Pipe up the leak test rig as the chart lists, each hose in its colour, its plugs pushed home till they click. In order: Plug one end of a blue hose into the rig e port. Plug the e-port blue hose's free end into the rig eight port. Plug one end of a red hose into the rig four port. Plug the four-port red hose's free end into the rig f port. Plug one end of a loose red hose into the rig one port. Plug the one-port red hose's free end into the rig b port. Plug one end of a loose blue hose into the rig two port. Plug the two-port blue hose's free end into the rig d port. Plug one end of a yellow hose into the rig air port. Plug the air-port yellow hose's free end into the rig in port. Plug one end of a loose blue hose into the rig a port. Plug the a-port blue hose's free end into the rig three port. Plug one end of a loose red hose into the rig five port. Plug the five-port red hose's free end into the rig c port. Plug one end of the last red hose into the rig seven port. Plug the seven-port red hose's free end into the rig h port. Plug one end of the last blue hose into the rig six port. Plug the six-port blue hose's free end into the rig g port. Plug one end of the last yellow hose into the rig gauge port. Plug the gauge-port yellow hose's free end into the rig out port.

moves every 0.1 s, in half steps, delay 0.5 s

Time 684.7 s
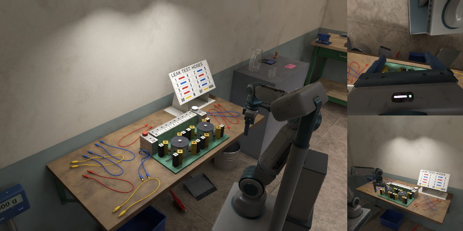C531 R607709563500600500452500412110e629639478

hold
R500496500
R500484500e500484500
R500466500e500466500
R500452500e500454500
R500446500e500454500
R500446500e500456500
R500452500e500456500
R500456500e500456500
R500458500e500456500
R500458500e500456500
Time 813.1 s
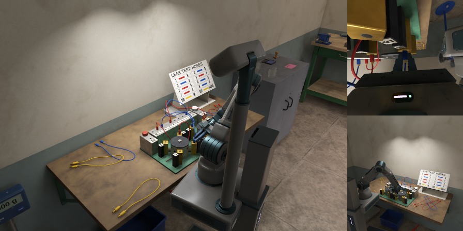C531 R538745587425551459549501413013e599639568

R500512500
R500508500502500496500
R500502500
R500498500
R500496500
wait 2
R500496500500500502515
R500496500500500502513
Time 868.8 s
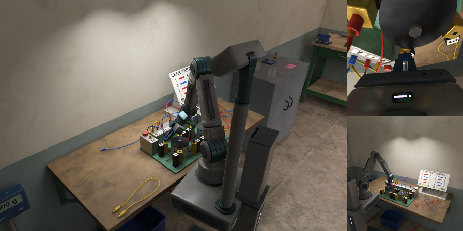C531 R496746588443581486524500403013e539620556

R498520500502500494500
hold
hold
R500512500
R500506500500502496500
R502502500
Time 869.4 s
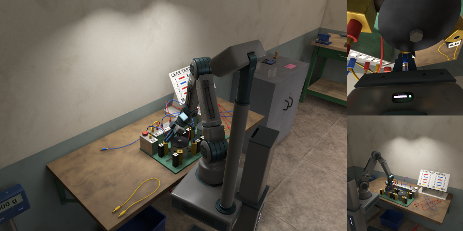C531 R496748588442580486525501403013e538621559

R502498500
R502496500500500498500
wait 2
R502496500500500500515
R502496500500500500513
hold
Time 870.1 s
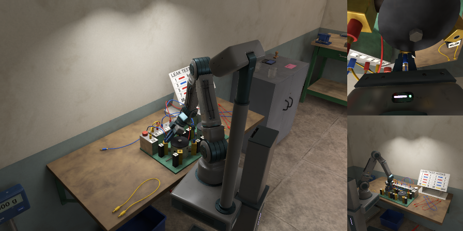C531 R496748588443581486524500403013e538621558

R500502500
R500500500
R506490502
R514474502
R524450506
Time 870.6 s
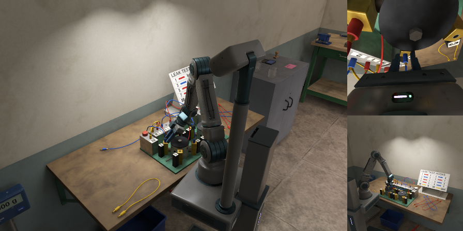C531 R497747588444582486524500403025e538620557

R534426508
R538410514
R534406520500500500510
R516420540500504500500
R494444562498506500500
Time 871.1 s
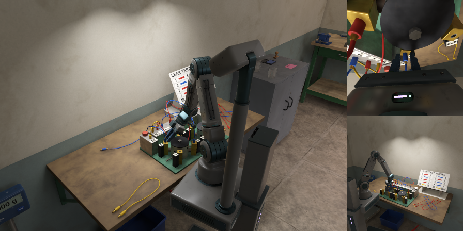C531 R498745588444582486524500403026e539619555

R469472588498510500500
R453492606500512500500
R449508606500512500500e471534572
R453518596500512500500e474536570
R465524572500510502500
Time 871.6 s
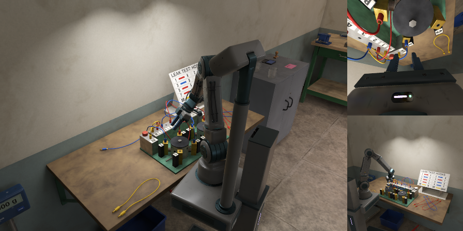C531 R506724593443581487523501403036e546612540

R476524546502506502500
R488516522
R496506508502502500500
hold
hold
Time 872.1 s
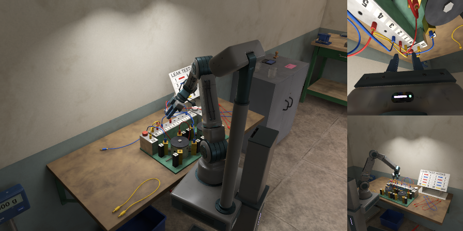C531 R496722617443582491514499401036e540618554

hold
B499500503
B498500512
B496500526
R498500498 B495500542
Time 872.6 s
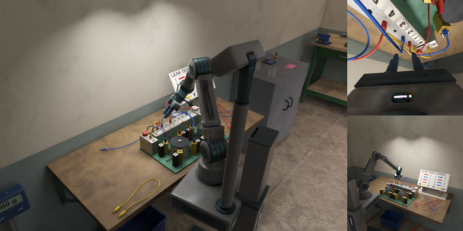C531 R493726623442581494511500401036e538621559

B493500555
R498500498 B491499565
B490499573
R500500498 B489499578
B489499581
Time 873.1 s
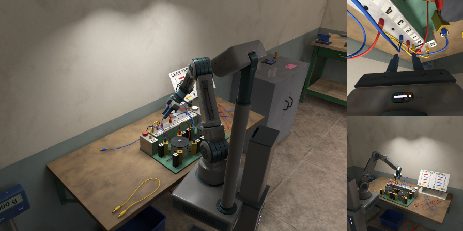C531 R490726621442581492514500401036e537621558

B488499582
B489499580
B489499574
B491499566
B492499556
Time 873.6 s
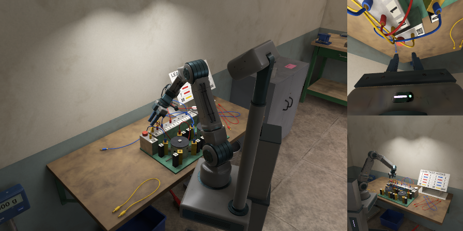C531 R470726598446581480536500407036e530621548

B494500544
R500500502 B496500530
B498500516
R500500504
hold
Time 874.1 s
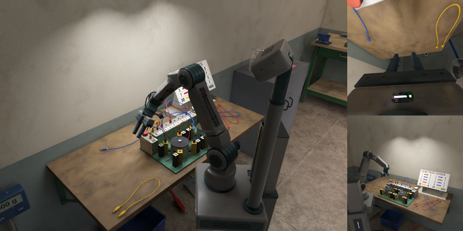C531 R453726566453581466559500419036e525621534

hold
hold
R500500502
R494496512506494506500
R486492524512488514500
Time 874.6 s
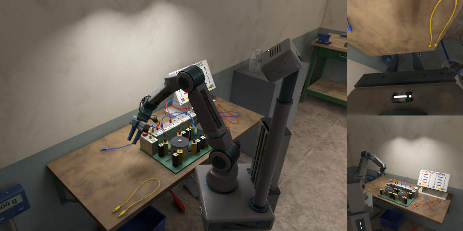C531 R450726554456581462567500426036e524621529

R476484544522476524500
R468480564530468530500
R463478578536462534500
R459482582540460536500
R457488584544460536500
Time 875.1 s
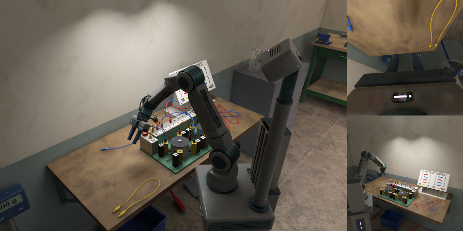C531 R449725555456581462568502426036e524622529

R457494584546460534500
R457498584546460532500
R459498584548460532500
R459498584550460530500e496536556
R459496584552460530500
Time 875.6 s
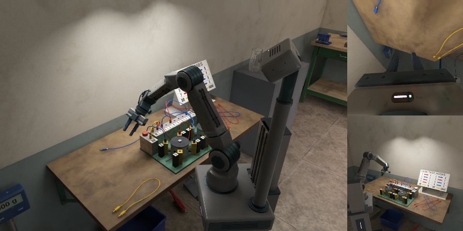C531 R441721571445578469580537452036e523625536

R457496586554462530500
R457498586556462528500
R459500582556462526500
R461506578556464526500
R466522568554464522500
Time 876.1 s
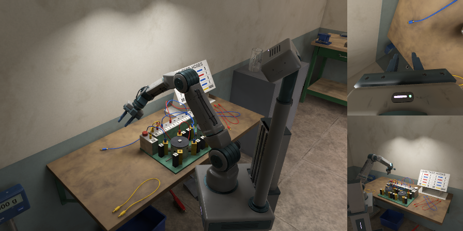C531 R431720592434572479573568503036e521633548

R472542554552464518500
R478564538550466516500
R484578530546466514500
R488584526546466512500e500572546
R486584526546466512500e500578544
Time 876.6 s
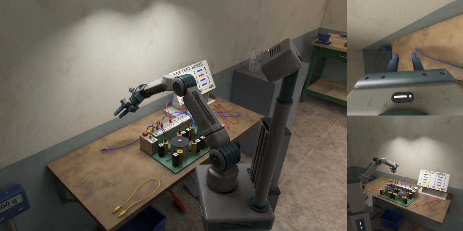C531 R421720613424564488547567557036e519645561

R486586526548468512500e500580540
R486584524548470512500
R490580520540474512500
R492570516530480510500
R496554510520490506500
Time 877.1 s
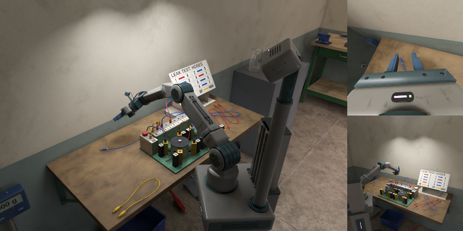C531 R415736623420559489517539590036e517661572

R496534504510496502500
R500516500
hold
hold
hold
